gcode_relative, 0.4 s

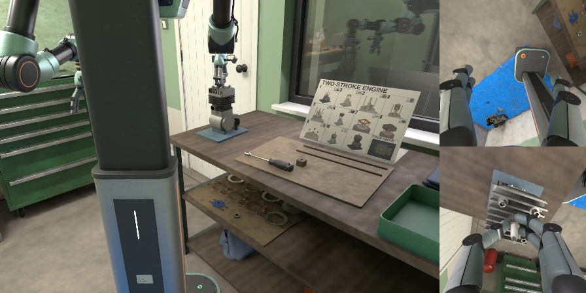R 638 -225 253, 1 0 -100, -91 42 -1, 6, tips 0 -13 145, 12 11 146, -12 10 146. L 277 251 240, 0 0 -100, 0 -100 0, 126, tips 0 75 145, 12 -74 147, -12 -74 147. Base. Camera -784 -250 540, 92 3 -40, 2 -100 -2

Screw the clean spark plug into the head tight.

T1 G91 G1 X-0.9 Y-0.7 Z-0.7 A0.5 B0.2 C-48.2 S0.0
T1 M100 (thumb) 0.0 0.9 -0.9
T1 M100 (index) 0.0 -1.2 0.0
T1 M100 (middle) 0.0 -2.1 -1.1
